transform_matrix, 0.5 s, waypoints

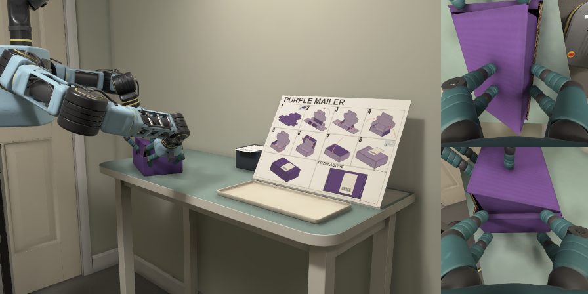R 461 -84 862, -6 83 -56, 100 7 0, 70, tips 19 -43 131, 19 43 131, -19 43 131, -19 -43 131. L 413 25 895, 28 2 -96, -96 -7 -28, 46, tips 18 30 130, 19 -32 131, -19 -32 131, -19 30 130. Base. Camera 266 -1377 1126, 29 94 -17, 96 -29 0
right matrix: -0.040 0.997 -0.058 0.461 0.555 0.071 0.829 -0.084 0.831 0.001 -0.557 0.862; gripper: 0.070; thumb: 0.019 -0.043 0.131; index: 0.019 0.043 0.131; middle: -0.019 0.043 0.131; ring: -0.019 -0.043 0.131
left matrix: 0.069 -0.959 0.276 0.413 -0.998 -0.065 0.022 0.025 -0.003 -0.277 -0.961 0.895; gripper: 0.046; thumb: 0.018 0.030 0.130; index: 0.019 -0.032 0.131; middle: -0.019 -0.032 0.131; ring: -0.019 0.030 0.130
base: 0.000 0.000 0.000

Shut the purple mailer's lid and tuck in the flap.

right matrix: -0.043 0.997 -0.059 0.460 0.569 0.073 0.819 -0.083 0.821 0.002 -0.571 0.853; gripper: 0.078; thumb: 0.017 -0.046 0.131; index: 0.019 0.048 0.132; ring: -0.019 -0.042 0.131
left matrix: 0.067 -0.998 0.011 0.403 -0.998 -0.067 0.004 0.024 -0.003 -0.012 -1.000 0.879; gripper: 0.059; thumb: 0.018 0.037 0.131; index: 0.019 -0.038 0.131; middle: -0.019 -0.038 0.131; ring: -0.019 0.037 0.132
